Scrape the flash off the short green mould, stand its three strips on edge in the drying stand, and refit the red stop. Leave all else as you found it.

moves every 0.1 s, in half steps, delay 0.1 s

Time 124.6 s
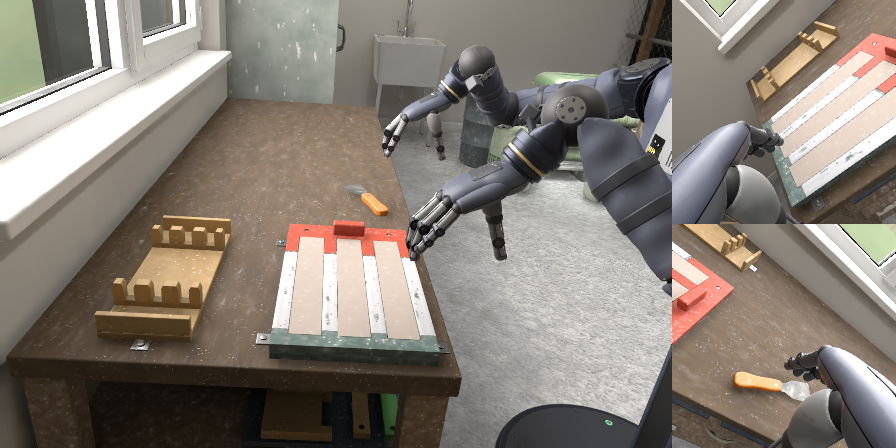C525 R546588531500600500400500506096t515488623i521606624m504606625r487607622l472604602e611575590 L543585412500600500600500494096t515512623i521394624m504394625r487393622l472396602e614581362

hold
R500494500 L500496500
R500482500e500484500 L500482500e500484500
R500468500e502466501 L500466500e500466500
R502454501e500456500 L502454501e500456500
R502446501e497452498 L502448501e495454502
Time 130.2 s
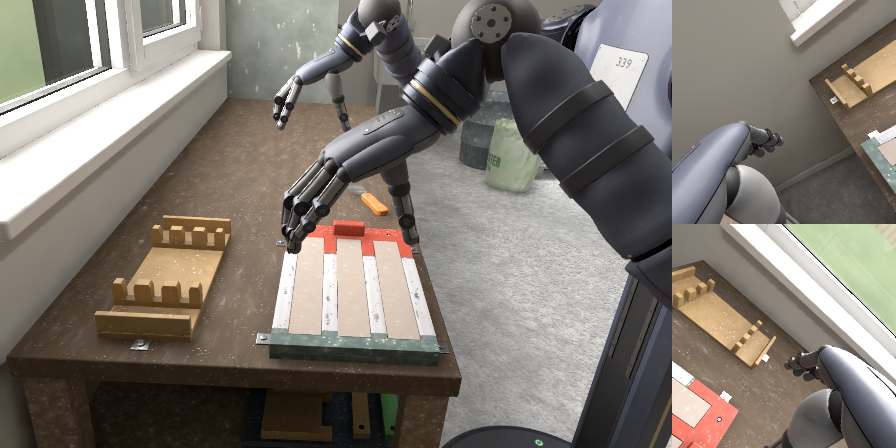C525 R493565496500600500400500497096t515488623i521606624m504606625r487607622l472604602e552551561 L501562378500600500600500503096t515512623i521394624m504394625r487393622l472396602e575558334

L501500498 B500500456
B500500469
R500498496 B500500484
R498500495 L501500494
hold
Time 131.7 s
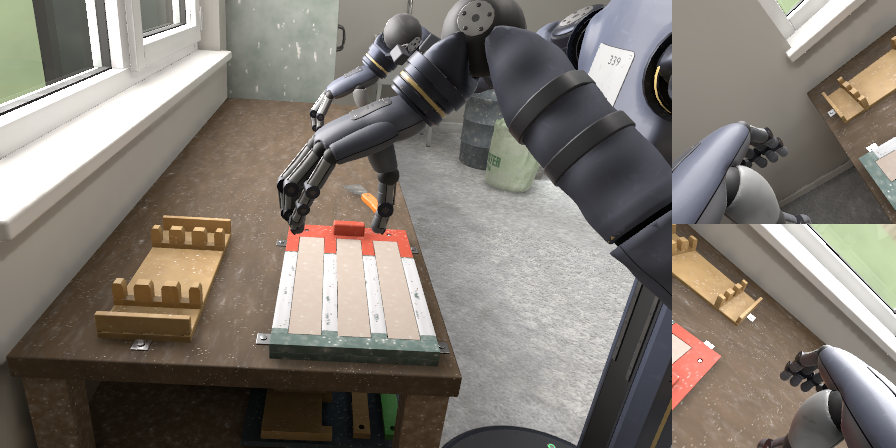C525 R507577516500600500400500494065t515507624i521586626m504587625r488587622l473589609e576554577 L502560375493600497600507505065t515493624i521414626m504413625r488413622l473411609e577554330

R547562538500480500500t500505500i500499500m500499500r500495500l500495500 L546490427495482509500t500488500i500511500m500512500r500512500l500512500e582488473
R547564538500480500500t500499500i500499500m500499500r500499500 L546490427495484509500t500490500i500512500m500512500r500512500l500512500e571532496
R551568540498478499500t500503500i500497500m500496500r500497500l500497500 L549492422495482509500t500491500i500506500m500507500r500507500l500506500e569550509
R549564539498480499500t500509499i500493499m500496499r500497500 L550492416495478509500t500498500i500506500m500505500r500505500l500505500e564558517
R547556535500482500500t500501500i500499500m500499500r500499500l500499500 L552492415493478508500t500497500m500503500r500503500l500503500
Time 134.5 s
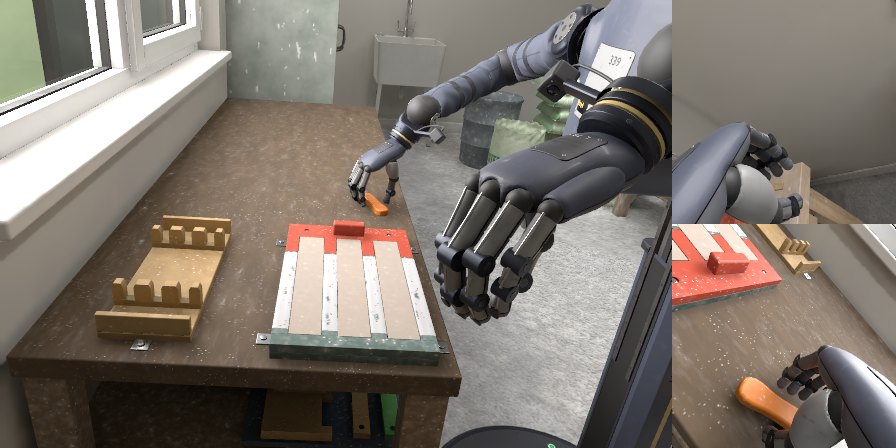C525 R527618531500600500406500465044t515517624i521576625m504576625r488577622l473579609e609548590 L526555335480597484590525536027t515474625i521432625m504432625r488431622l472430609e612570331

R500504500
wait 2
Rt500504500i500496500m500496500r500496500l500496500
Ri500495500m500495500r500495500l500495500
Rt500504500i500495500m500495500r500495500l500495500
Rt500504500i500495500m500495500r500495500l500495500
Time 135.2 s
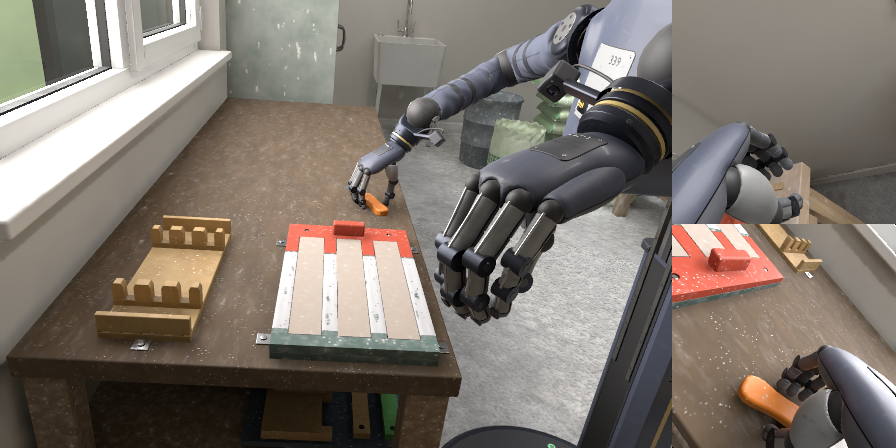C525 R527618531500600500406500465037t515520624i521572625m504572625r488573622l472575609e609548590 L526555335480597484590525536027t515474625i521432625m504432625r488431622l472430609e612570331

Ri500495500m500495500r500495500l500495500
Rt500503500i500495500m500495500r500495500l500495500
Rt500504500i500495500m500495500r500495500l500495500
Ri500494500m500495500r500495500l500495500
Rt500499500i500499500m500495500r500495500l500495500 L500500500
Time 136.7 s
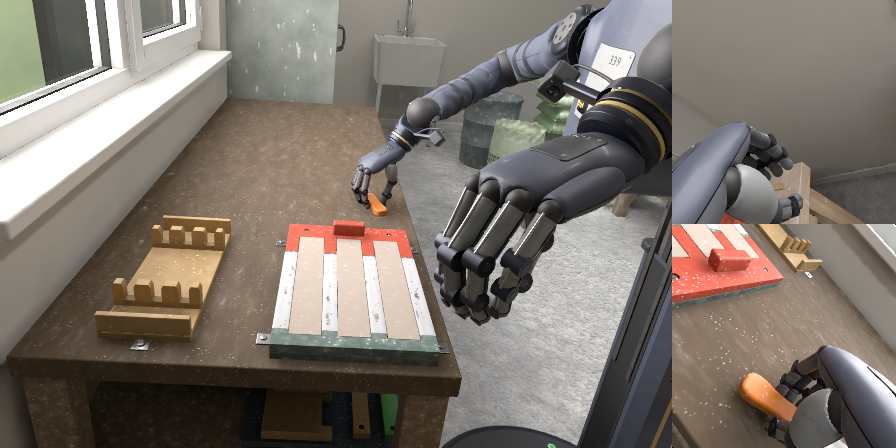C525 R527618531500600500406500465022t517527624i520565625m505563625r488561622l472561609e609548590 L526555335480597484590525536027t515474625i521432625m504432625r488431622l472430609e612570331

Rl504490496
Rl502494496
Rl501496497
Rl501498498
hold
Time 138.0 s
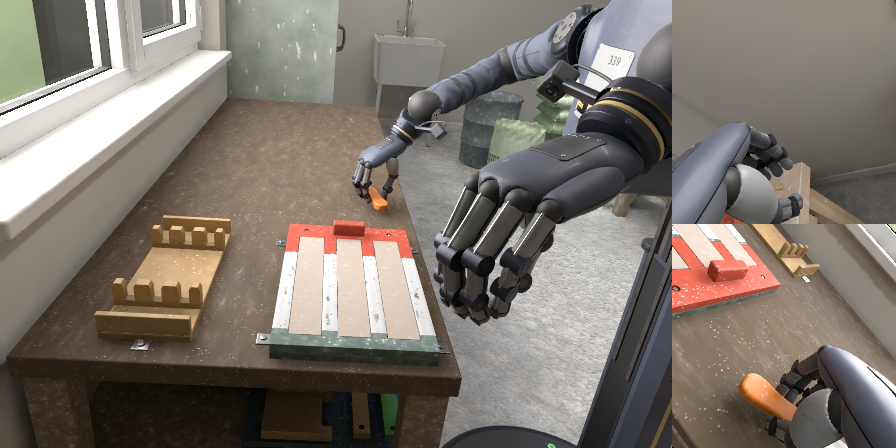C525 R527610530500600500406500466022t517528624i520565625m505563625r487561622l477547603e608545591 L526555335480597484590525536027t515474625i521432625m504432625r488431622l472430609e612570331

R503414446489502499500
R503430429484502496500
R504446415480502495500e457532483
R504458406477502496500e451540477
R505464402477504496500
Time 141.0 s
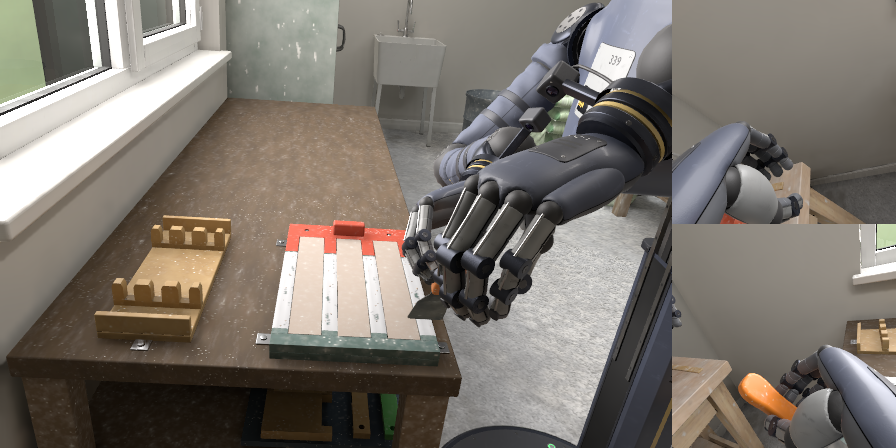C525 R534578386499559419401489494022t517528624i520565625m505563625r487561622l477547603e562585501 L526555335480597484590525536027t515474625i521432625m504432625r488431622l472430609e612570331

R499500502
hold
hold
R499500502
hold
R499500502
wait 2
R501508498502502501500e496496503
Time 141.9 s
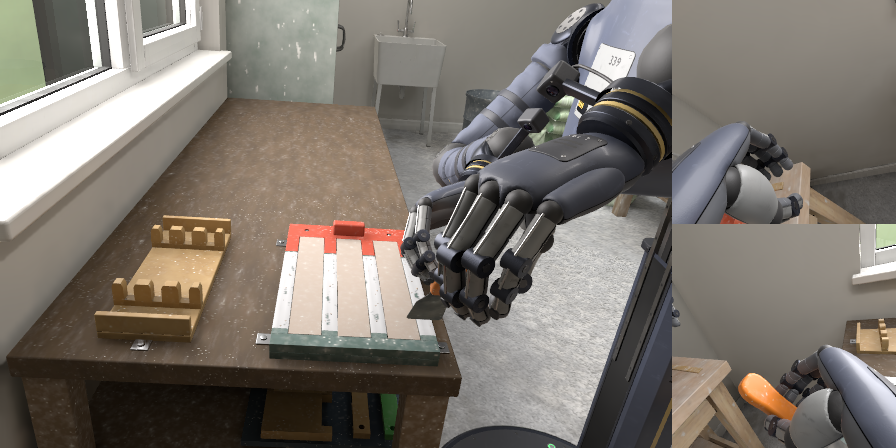C525 R534578386499559419401489494022t517528624i520565625m505563625r487561622l477547603e562585501 L526555335480597484590525536027t515474625i521432625m504432625r488431622l472430609e612570331

R502520497e491492504
R501530494503500502500e487488507
R499532493e483484506
R500528488502500501500e479480500
R501524482e479478493
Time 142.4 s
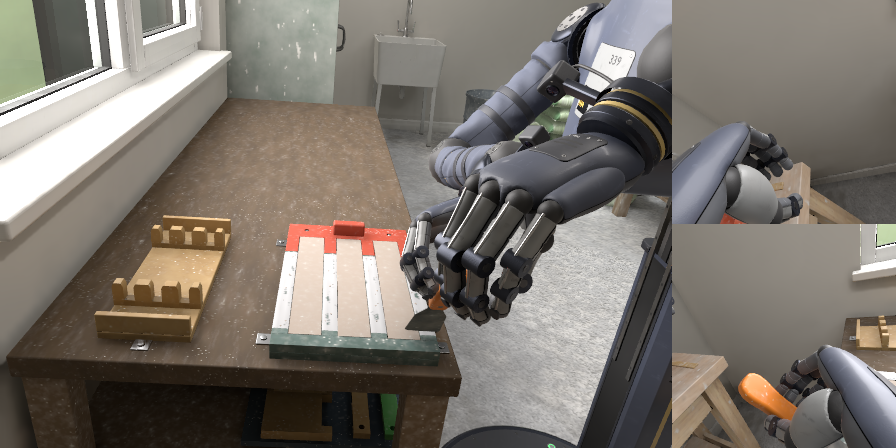C525 R534585385497560420401488494022t517528624i520565625m505563625r487561622l477547603e559582502 L526555335480597484590525536027t515474625i521432625m504432625r488431622l472430609e612570331

R503520479e480478487
R500520479e492488486
R501518482e502500485
R501514487
R500508491
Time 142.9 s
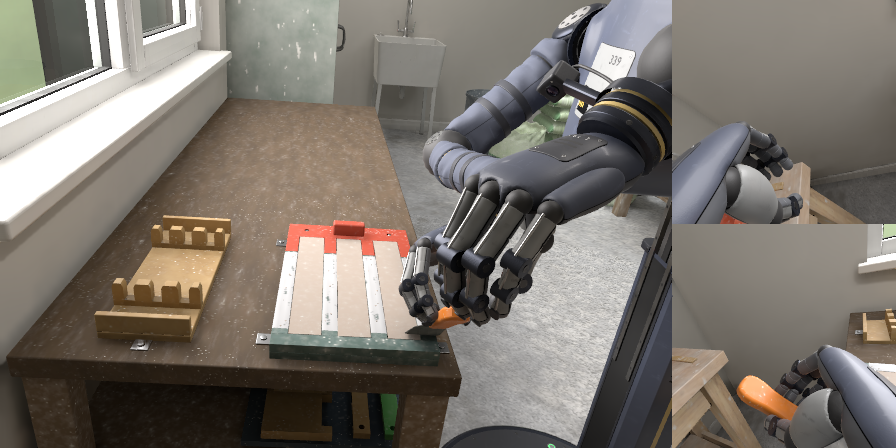C525 R534590379497561421401488494022t517527624i520565626m505563625r487561621l478547602e556579498 L526555335480597484590525536027t515474625i521432625m504432625r488431622l472430609e612570331

Rl499500501
Rl498501502
Rl498502503
R501500503l497502503
R500502512l497504503
R500502525
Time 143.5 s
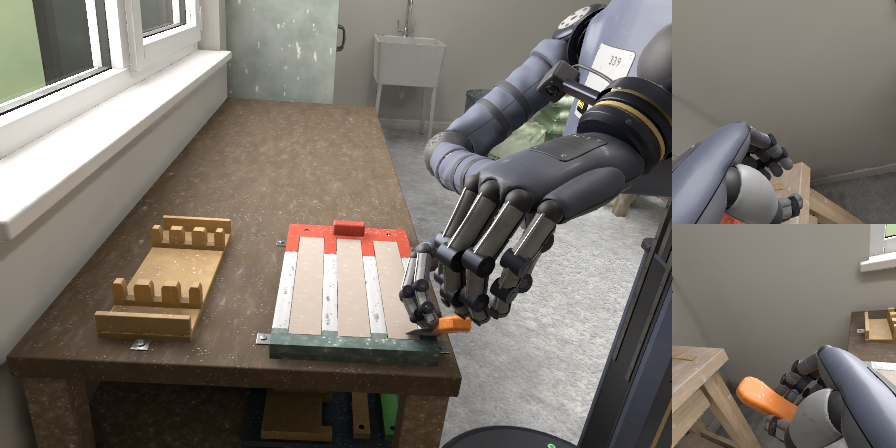C525 R534591379497562421401488494022t517527624i520565626m505563625r487561621l478546603e556579498 L526555335480597484590525536027t515474625i521432625m504432625r488431622l472430609e612570331

R499504550
R497506574l499501500e500508573
R497508588l499501500e499504587
R495508591l499502500e504504592
R496506589l498503501e508502592 L498500503
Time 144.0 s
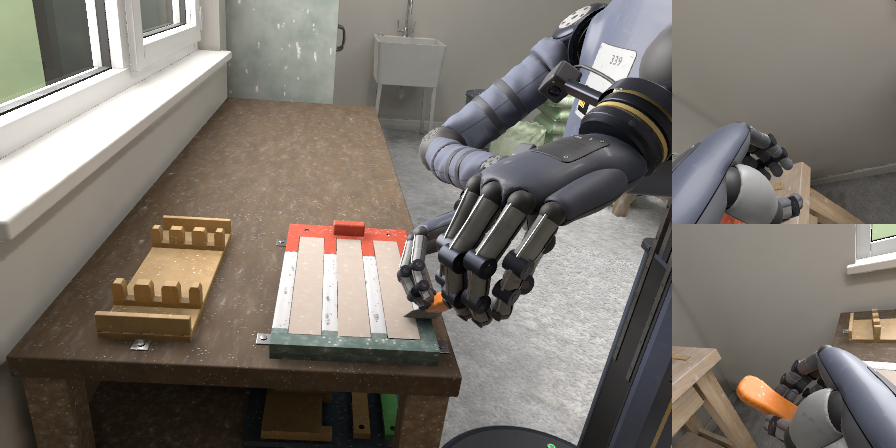C525 R534590392497561421401488494022t518528624i520565626m505563625r487561621l479546602e556580511 L526555335479597484590525536027t515474625i521432625m504432625r488431622l472430609e612570331

R497504588e511498591
R498506589l496503502e515494591 L500498500
R498506589e520490591
R497506590e524486592
R498506589e529482592
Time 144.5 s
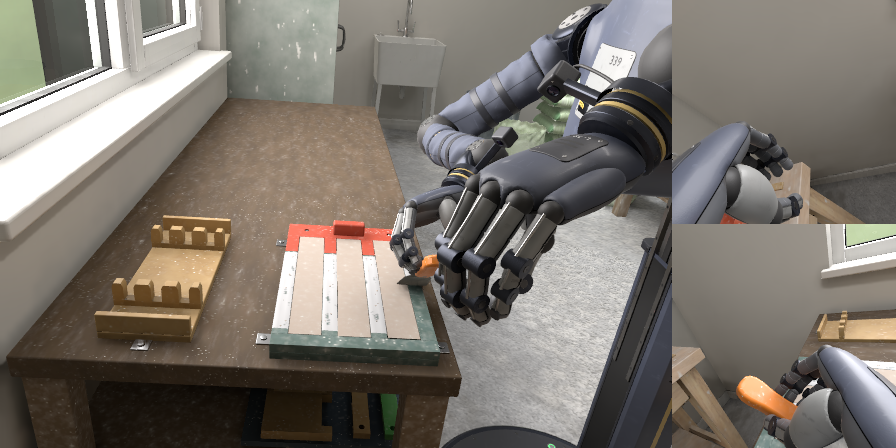C525 R534591415497561421401488494022t518528624i520565626m505563625r487561621l478548602e559578534 L526555335479597484590525536027t515474625i521432625m504432625r488431622l472430609e612570331

R498508586e532480589
R498508581e535478581
R496506564e530482565
R496504544l500499502e522486542
R498494524l501497501
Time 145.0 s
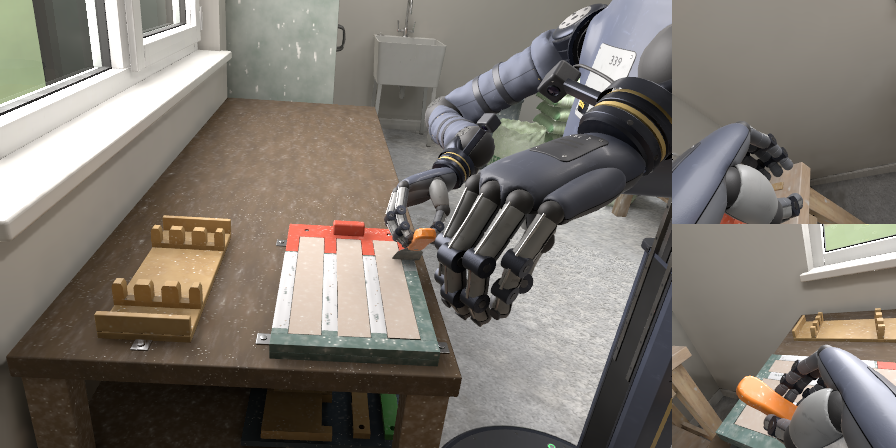C525 R534591436497561421401488494022t518527624i520565626m505563625r487561621l478547602e566572556 L526555335479597484590525536027t515474625i521432625m504432625r488431622l472430609e612570331

R499482506l501496500
R494470483l500498501
R488458456l499501500
R482472430499500502500l498502500e452500430
R476490411e453508412
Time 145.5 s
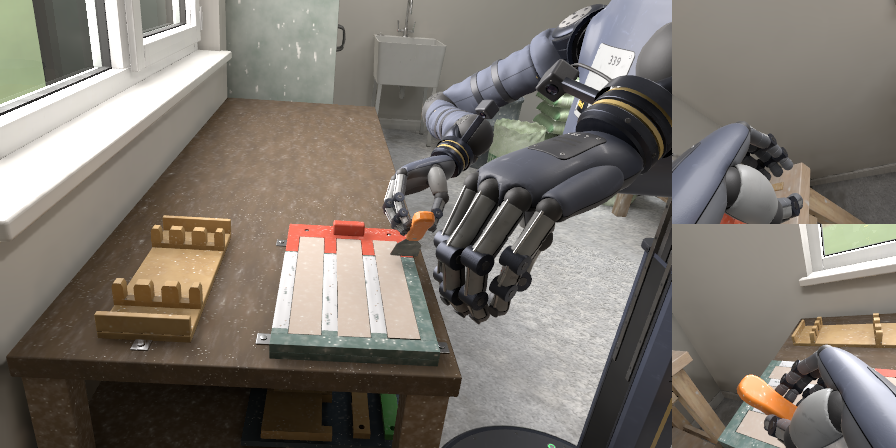C525 R532584431497560420401488494022t518528624i520565626m505563625r487561621l479545603e559571548 L526555335480597484590525536027t515474625i521432625m504432625r488431622l472430609e612570331

R474498403e459512401 L501502498
R472498402e466508401
R474498403e473504400
R476498404e480500401
R474498403e483496403
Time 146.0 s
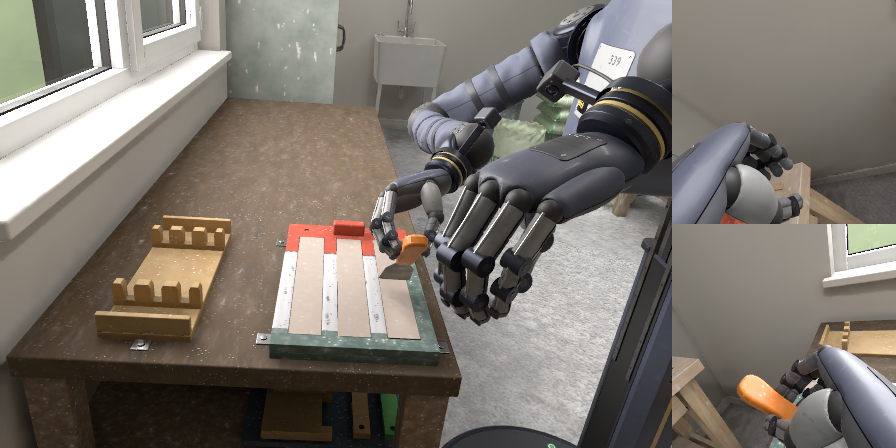C525 R525584405497561420401488494022t518528624i520565626m505563625r487561621l478546603e550572522 L526555335480597484590525536027t515474625i521432625m504432625r488431622l472430609e612570331

R474498403e489492405
R476500408e495490410
R479506419e501492420
R487522449e508502449
R494534478
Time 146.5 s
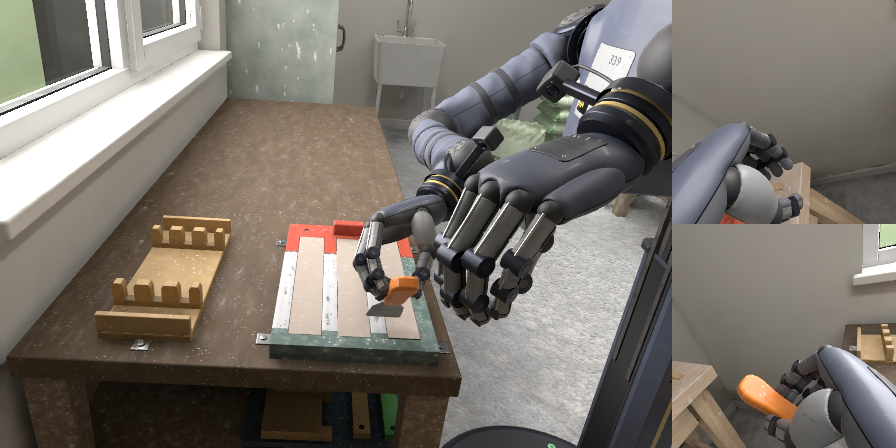C525 R519585381497561420401487494022t518528624i520565626m505563625r487561621l478546603e549570500 L526555335480597484590525536027t515474625i521432625m504432625r488431622l472430609e612570331

R498532492
R498522495
R500512496
Rl499502501
Rl498503502
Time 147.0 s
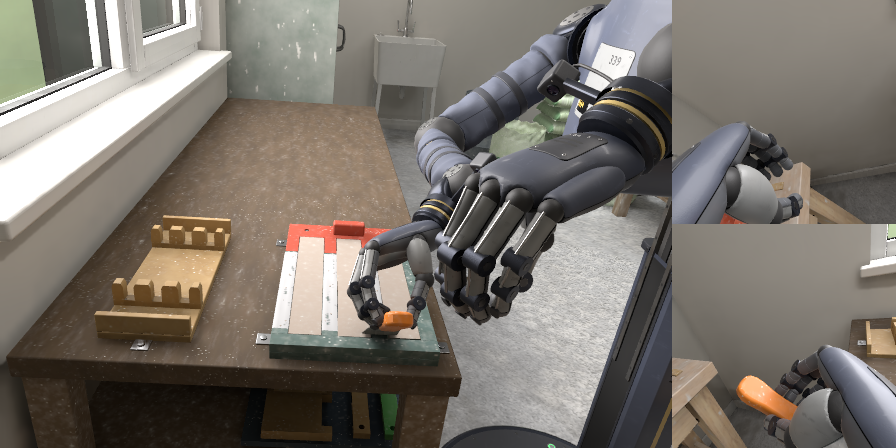C525 R518591378497561421401487494022t518528624i520565626m505563625r487561621l478545602e551572498 L526555335479597484590525536027t515474625i521432625m504432625r488431622l472430609e612570331

Rl498504503
Rl497506503
R500504500l497507504
R499506502l496508504
R499506513
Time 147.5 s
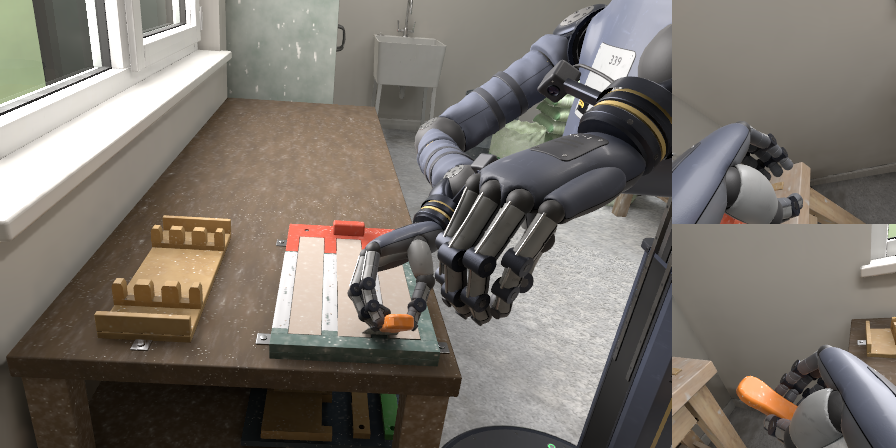C525 R518591378497561421401487494022t518528624i520565626m505563625r487561621l478546602e551572498 L526555335480597484590525536027t515474625i521432625m504432625r488431622l472430609e612570331

R499506531
R497506558e497508558
R496508580e497506579
R496510589e501508588
R497510592e506506591 L498500503
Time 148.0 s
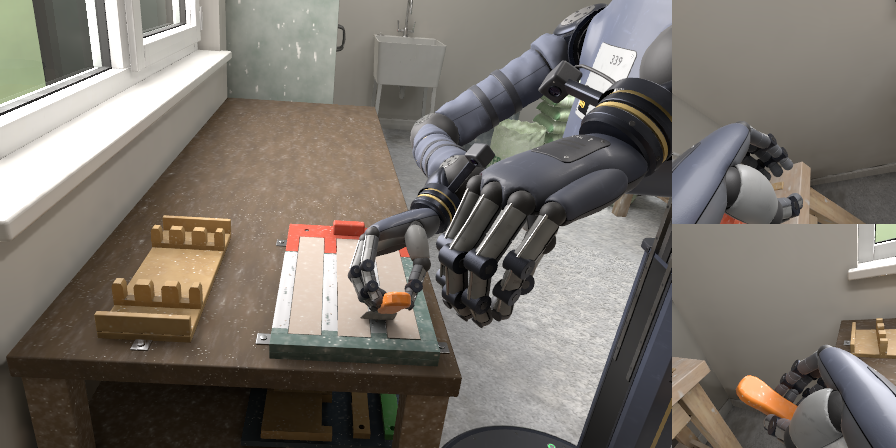C525 R519590392497561421401487494022t518528624i520565626m505563625r487561621l478548603e550573512 L527555335479597484590525536027t515474625i521432625m504432625r488431622l472430609e612570331

R497510592l499498500e510504593
R497510592l500496500e514500590
R497510590l500495499e518498590
R498506589l500496500e522492588 L499498502
R498504589l498499501e525488587
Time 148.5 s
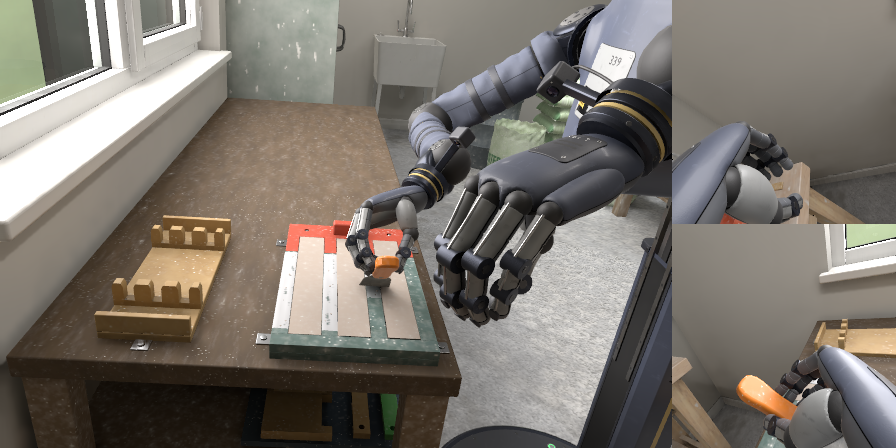C525 R518591413497561421401487494022t518528624i520565626m505563625r487560621l480544601e552572530 L526555335480597484590525536027t515474625i521432625m504432625r488431622l472430609e612570331

R499504587r500497499l496504503e527486586
R499504587e531484584
R499502580l497505501e533480576
R500502562l497507501e528484557
R500502541e520490539
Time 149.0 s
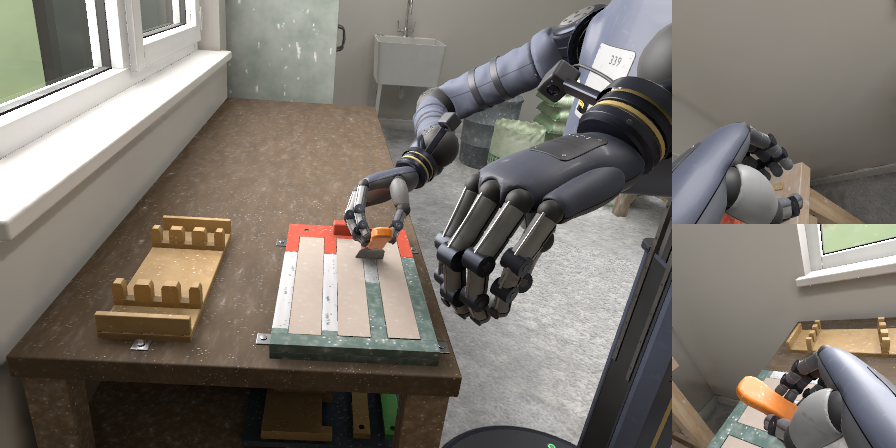C525 R518591434497561421401487494022t518528624i520565626m505563625r487561621l479545601e559568552 L526555335479597484590525536027t515474625i521432625m504432625r488431622l472430609e612570331

R499492522l497509503e509490521
R497478505l497507504e496486507
R492466482l498501503e478486486
R488460456e464488462
R480472429e457498434
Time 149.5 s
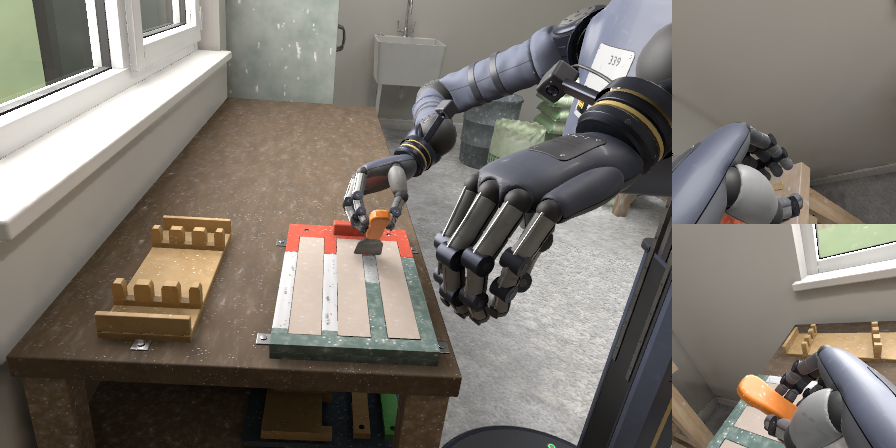C525 R517586436497561420401487494022t518528624i520565626m505563625r487561621l476552605e559564555 L526555335480597484590525536027t515474625i521432625m504432625r488431622l472430609e612570331

R473490409499500502500e456506416
R471500401
R471500404
R471498404e472500402
R471498404e475494401
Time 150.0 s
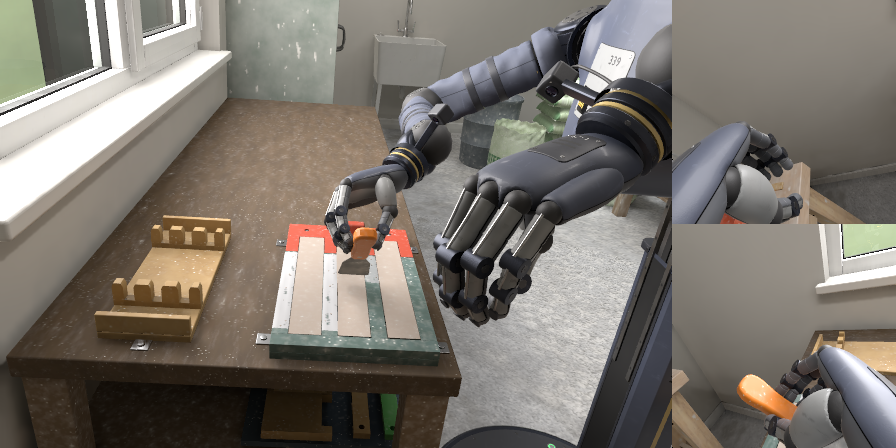C525 R509584408497560420401487494022t518528624i520565626m505563625r487561621l476550605e547565528 L526555335480597484590525536027t515474625i521432625m504432625r488431622l472430609e612570331

R471500404e482494401
R471502404e490492400
R471502408
R474506419
R485520448
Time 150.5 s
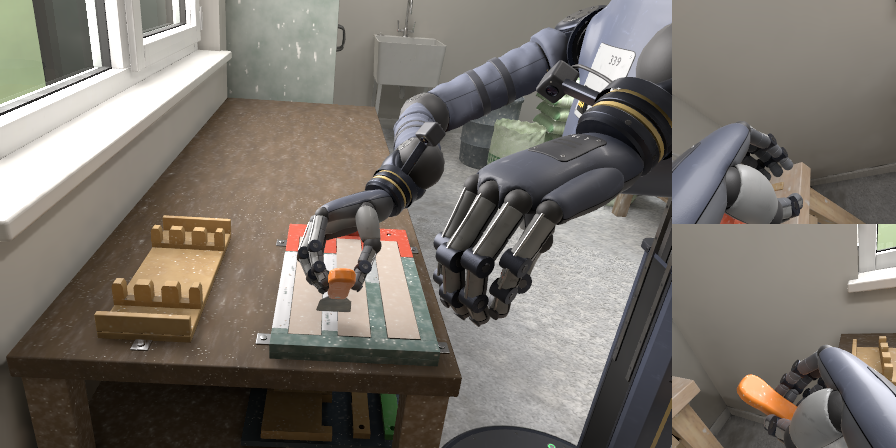C525 R501585383497560420401487494022t518528624i520565626m505563625r487561621l476550605e544563502 L526555335480597484590525536027t515474625i521432625m504432625r488431622l472430609e612570331

R494534478
R498534492
R499524493e507506488
R500516496l501495498
Rl501493497
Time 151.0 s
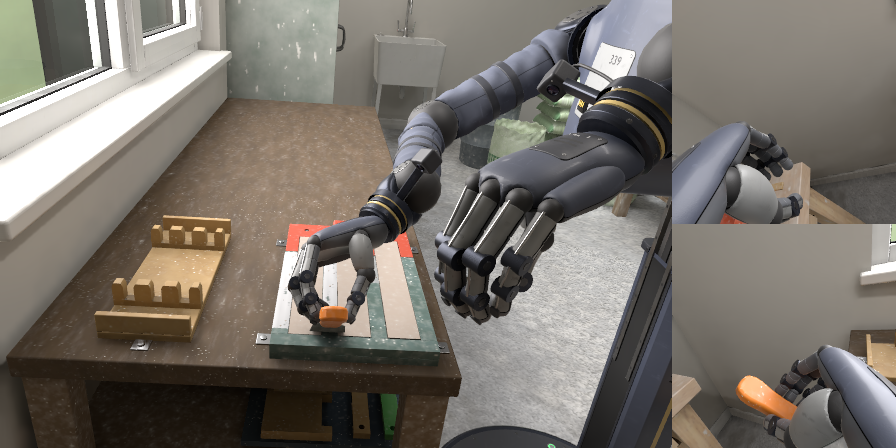C525 R501590379496561421401486494022t518528624i520565626m505563625r487561621l478548603e546564496 L526555335479597484590525536027t515474625i521432625m504432625r488431622l472430609e612570331

Rl501492497
hold
Rl499501501
R500504500l498504502
R499506497
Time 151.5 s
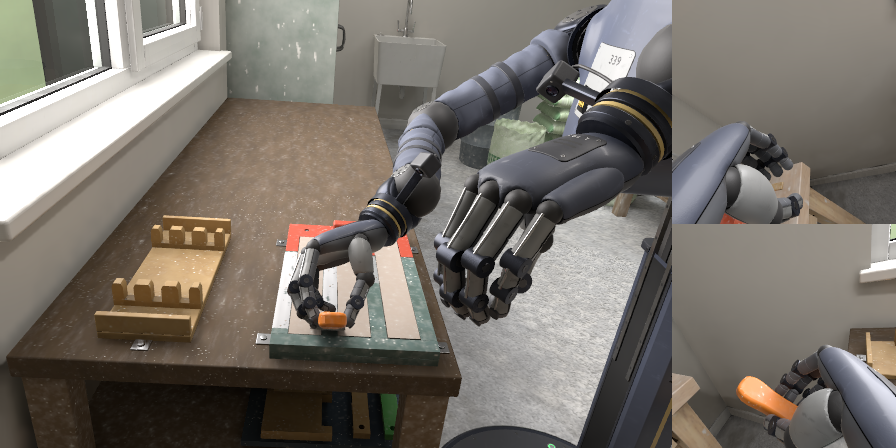C525 R500592379496560420401486494022t518528624i520565626m505563625r487561621l479542600e547565496 L526555335480597484590525536027t515474625i521432625m504432625r488431622l472430609e612570331

R499506497l498506503
Rl497510505
Rl497511506
Rl496511506
R499502502l495511506
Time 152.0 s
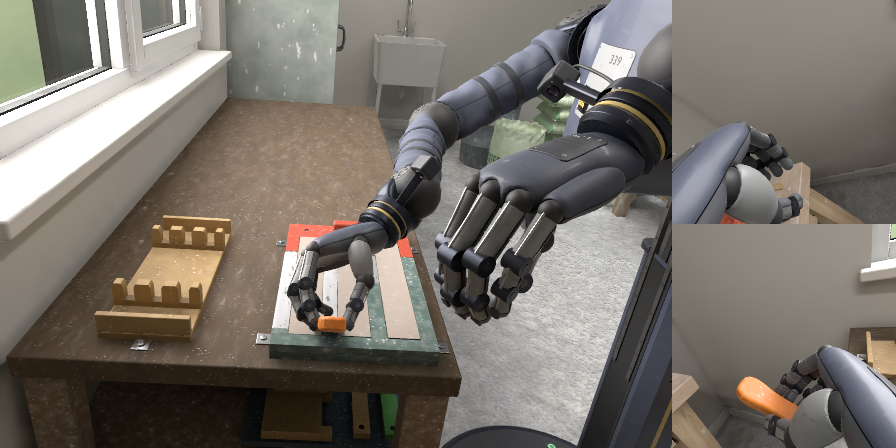C525 R500592378496561421401487494022t518528624i520565626m505563625r487561621l480545601e547565496 L526555335479597484590525536027t515474625i521432625m504432625r488431622l472430609e612570331

R500502512l493510506
R499504527
R496506553
R496508576e496512576
R496510589e498508586
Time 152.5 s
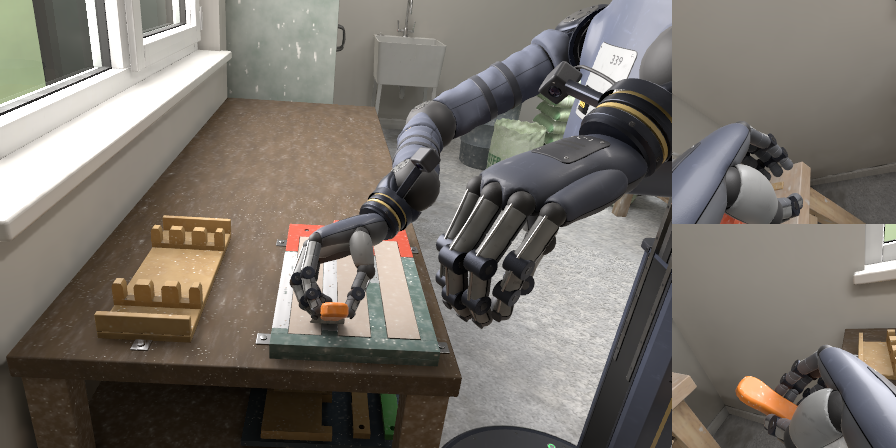C525 R501591387496561421401486494022t518528624i520566626m505564625r487561621l480548602e546566505 L527555334479597484590525536027t515474625i521432625m504432625r488431622l472430609e612570331

R494510593e503508589
R495510591e507506589
R496508589e511504586
R497508590e516502587
R497510590e519498584
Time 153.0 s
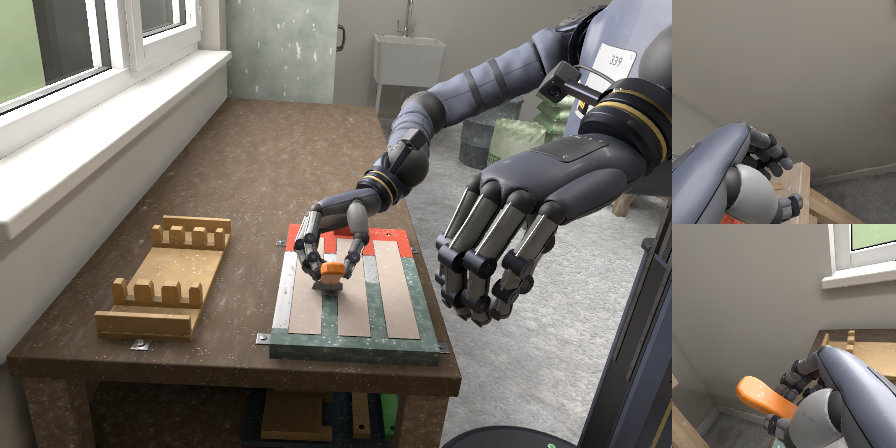C525 R501591408496561421401486494022t518528624i520565626m505564626r487561621l480548603e546566523 L526555335479597484590525536027t515474625i521432625m504432625r488431622l472430609e612570331

R497510590
R497510592498500499500
R496512589
R497510583e527488570
R498510565e523488554
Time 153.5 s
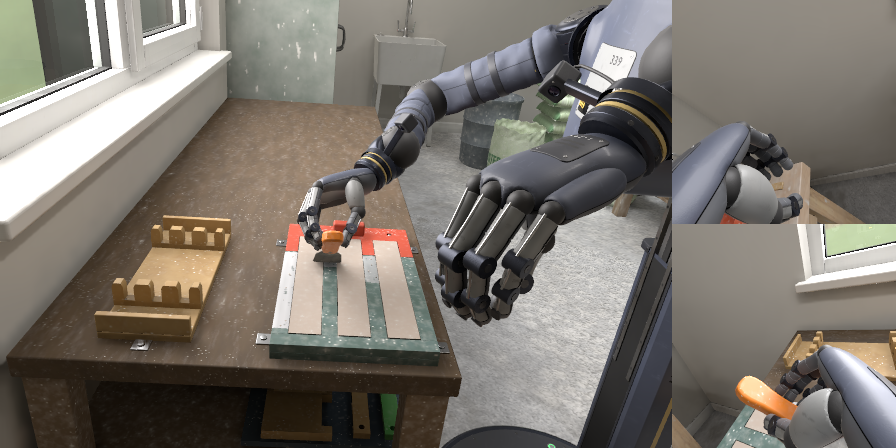C525 R501591432496561421401486494022t518528624i520565626m505564626r487561621l480549603e552562547 L527555335479597484590525536027t515474625i521432625m504432625r488431622l472430609e612570331

R498508545
R498500524
R499486506
R493472484
R487460458
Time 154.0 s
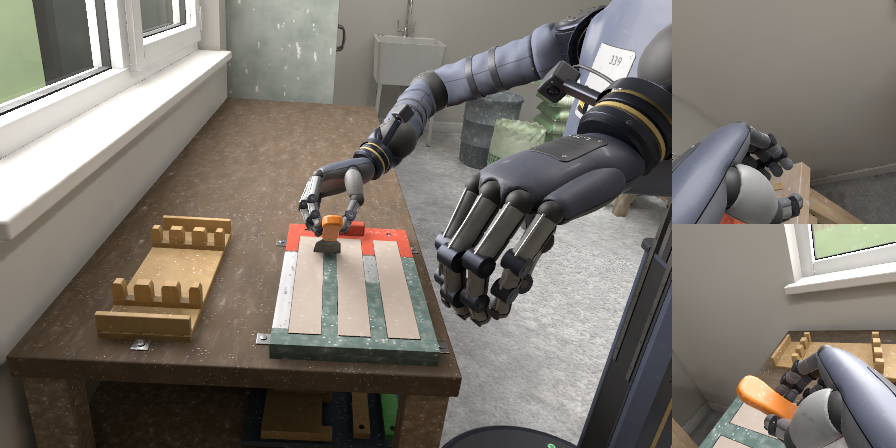C525 R500588436496561421401487494022t518528624i520565626m505564626r487561621l476553606e553558551 L526555335480597484590525536027t515474625i521432625m504432625r488431622l472430609e612570331

R483472428l503491495e464492438
R477488409l504489494e462500417
R475498401l504489494e466506405
R475500401l501497498e472506402
R477500402499500502500l499502501e478502400
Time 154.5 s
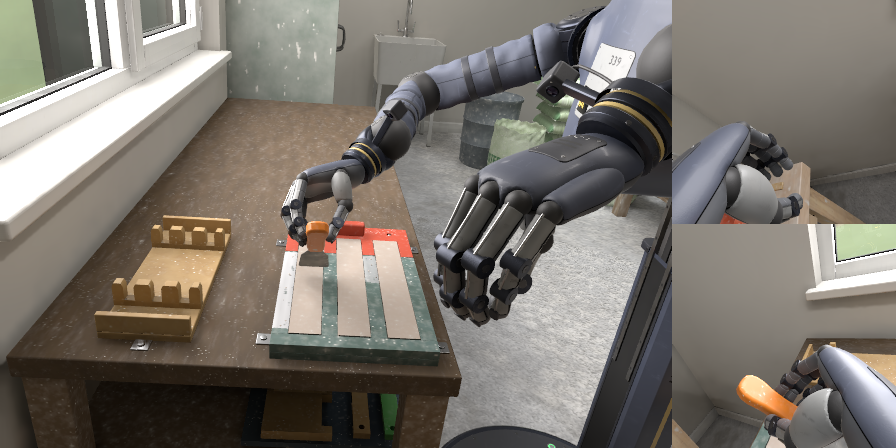C525 R494585413497560420401487494022t518528624i520565626m505564626r487561621l479542600e543558530 L526555335480597484590525536027t515474625i521432625m504432625r488431622l472430609e612570331

R477498402l498504503e485498400
R476498404e490494396
R476500404e496490397
R477502407
R480506418
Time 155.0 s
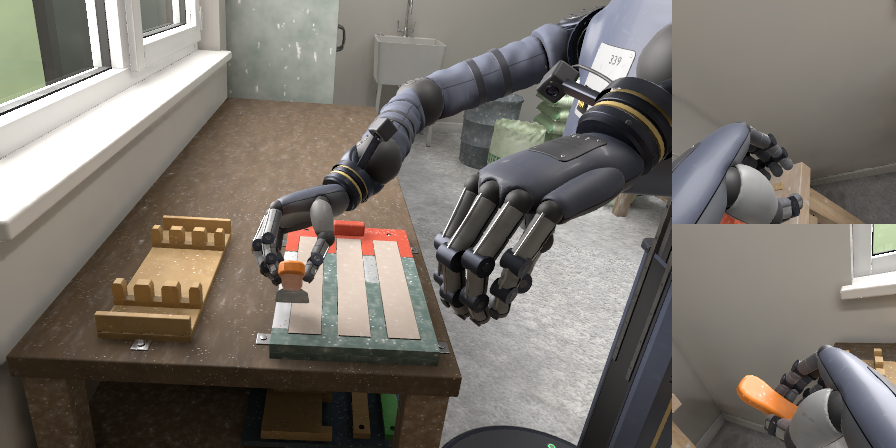C525 R487585386497560420401486493022t518528624i520565626m505564626r487561621l477546603e541556502 L526555335480597484590525536027t515474625i521432625m504432625r488431622l472430609e612570331

R487520449
R494534478
R497532494
R499522493
R500514496l499501501
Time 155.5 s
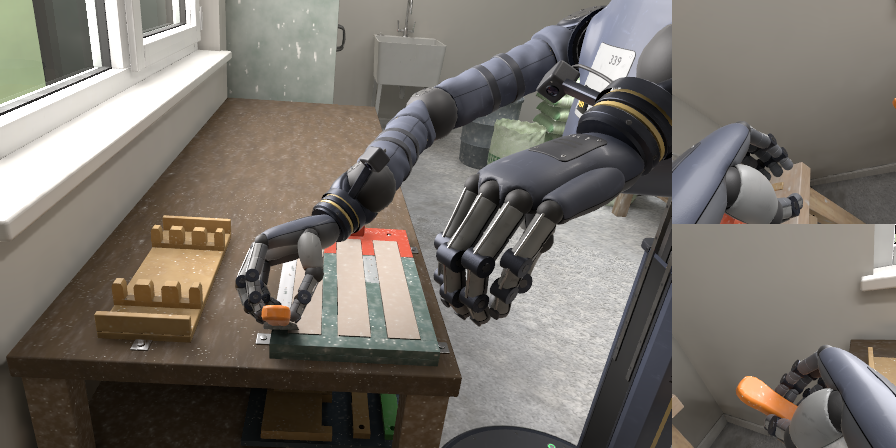C525 R485591378496560420401486494022t518528624i520565626m505563625r487561621l478545602e544558491 L526555335480597484590525536027t515474625i521432625m504432625r488431622l472430609e612570331

Rl499503502
Rl498505503
Rl498508504
R499504506l497509505
R498504515l495510505
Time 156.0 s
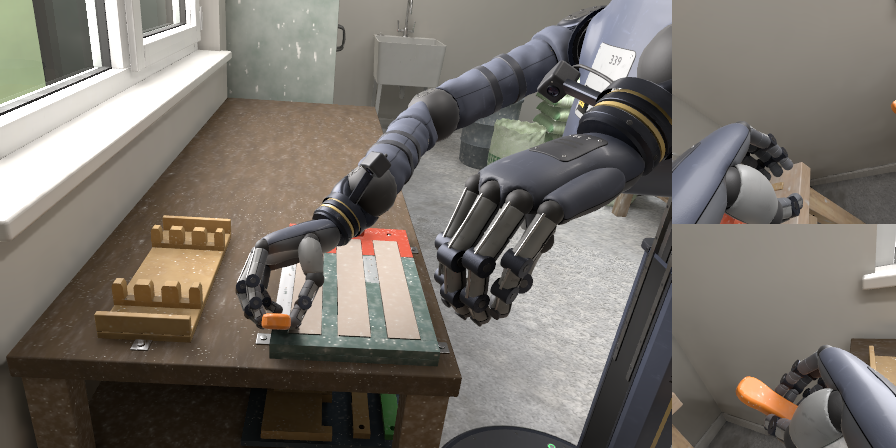C525 R485592378496561421401486494022t518528624i520565626m505564626r487561621l479545601e544558490 L526555335479597484590525536027t515474625i521432625m504432625r488431622l472430609e612570331

R497506530e493506533
R496506555e490508559
R493508581e491514582
R493510595e495516591
R495510596e499512591
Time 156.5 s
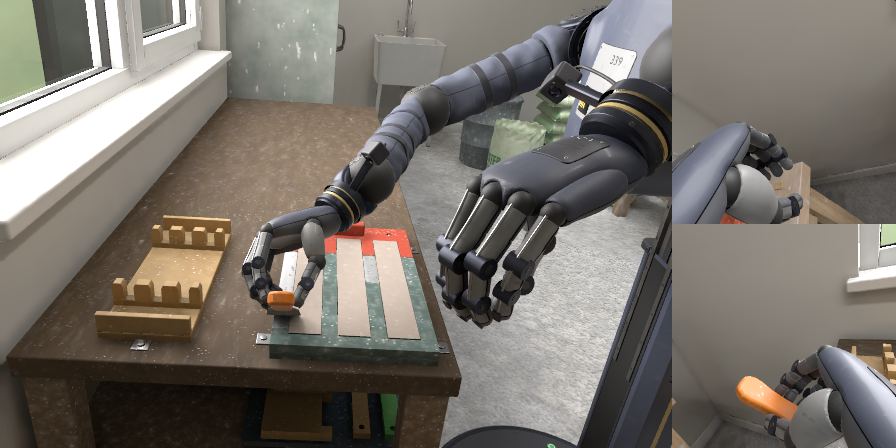C525 R486591392496561421401485494022t518528624i520566626m505564626r487561621l479550603e542559506 L527555335479597484590525536027t515474625i521432625m504432625r488431622l472430609e612570331

R496510594l498495500e503508589
R497510592l499493499e507506589 L497500501
R498510593l499494500e511504586
R499508591l499496500e513500583 L499500502
R500504590l498501502e515494580
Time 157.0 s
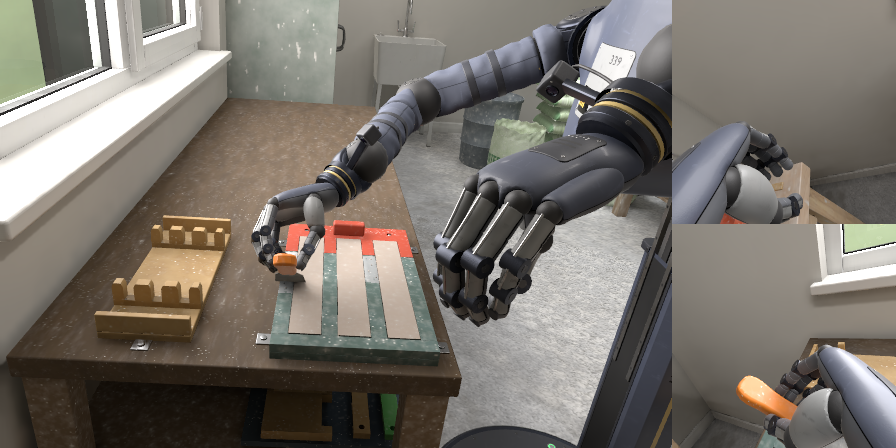C525 R485592416496561421401486494022t518528624i520565626m505563625r487560621l480542601e544559528 L526555335480597484590525536027t515474625i521432625m504432625r488431622l472430609e612570331

R502502586l497506503e519490577
R499506587
R499506584
R499508568
R499506547 L499498502
